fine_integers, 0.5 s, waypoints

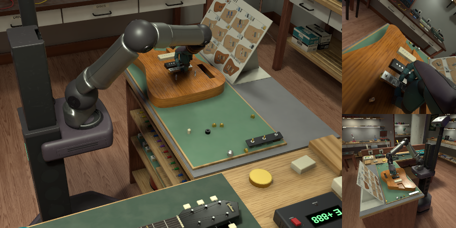R 498 114 919, -3 0 -100, 0 100 0, 8, tips 18 32 106, 18 63 108, 6 45 62, -10 43 56, -22 42 51. Base. Camera -184 -1321 1831, 33 74 -58, 92 -39 2
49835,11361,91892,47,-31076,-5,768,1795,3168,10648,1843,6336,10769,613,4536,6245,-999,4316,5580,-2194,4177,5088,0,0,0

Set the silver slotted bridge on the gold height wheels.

49836,11393,91879,39,-31081,-13,1554,1778,2503,10824,1803,6885,10794,614,4487,6391,-1004,4278,5668,-2157,4182,5101,-9,-3,0
